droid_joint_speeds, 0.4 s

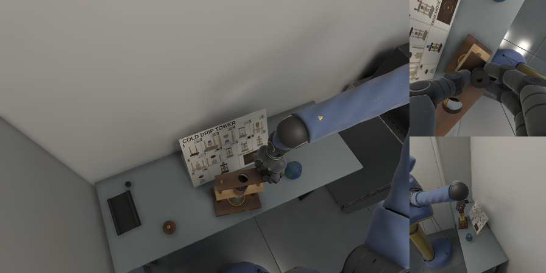R joints 133 54 -130 143 -70 12 -18, 486 -299 357, -1 0 -100, -98 -18 1, 18, tips 0 -21 176, 15 19 178, -15 21 177. Torso joints 878. Base. Camera 322 87 1342, 39 -25 -89, -56 -83 -1

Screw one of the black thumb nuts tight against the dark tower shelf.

[0.00, 0.02, 0.00, 0.00, 0.00, -0.01, 1.76, 0.98, 0.000, -0.007, 0.003, 0.000, 0.009, 0.002, 0.000, 0.007, 0.002, 0.002, 0.000, 0.000, 0.000]
